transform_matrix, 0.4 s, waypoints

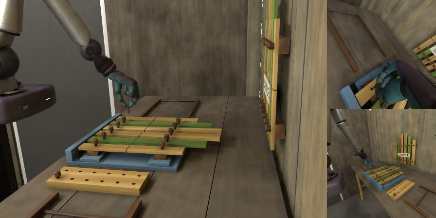R 422 190 98, 0 0 -100, 89 46 0, 7, tips 15 35 124, 24 58 125, 6 56 125, -10 43 56, -22 42 51. Base. Camera 837 -834 362, -25 93 -26, 97 25 -5
matrix: -0.463 0.886 -0.004 0.422 0.886 0.463 -0.001 0.190 0.001 -0.004 -1.000 0.098; gripper: 0.007; thumb: 0.015 0.035 0.124; index: 0.024 0.058 0.125; middle: 0.006 0.056 0.125; ring: -0.010 0.043 0.056; little: -0.022 0.042 0.051
base: 0.000 0.000 0.000

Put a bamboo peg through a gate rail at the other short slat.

matrix: -0.463 0.887 -0.004 0.422 0.887 0.463 0.000 0.189 0.002 -0.003 -1.000 0.095; gripper: 0.000; thumb: 0.016 0.046 0.121; index: 0.022 0.050 0.122; middle: 0.006 0.052 0.124; ring: -0.011 0.042 0.056
